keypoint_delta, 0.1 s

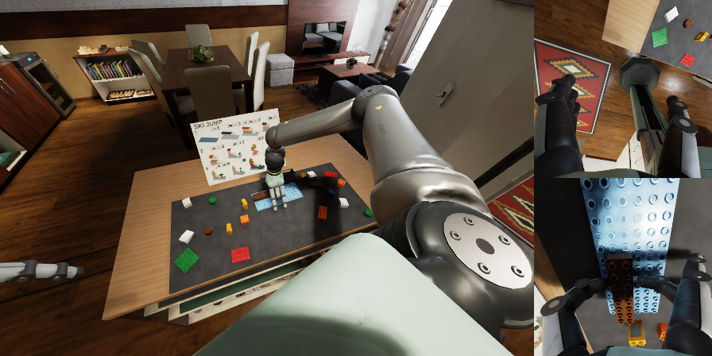R 27 661 505, -2 100 1, 35 2 -94, 37, tips 0 -29 128, 23 92 138, 0 26 130, -23 92 138. L -371 305 35, 1 100 0, 84 -1 54, 126, tips 0 76 145, 23 -74 147, 0 -74 147, -23 -74 147. Base. Head -33 48. Camera 690, 0 74 67, 100 0 0

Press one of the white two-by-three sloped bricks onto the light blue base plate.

R499494500498500503501500495t500499501i500506495m500503501r500505496 L500500500 B500500500 E500500
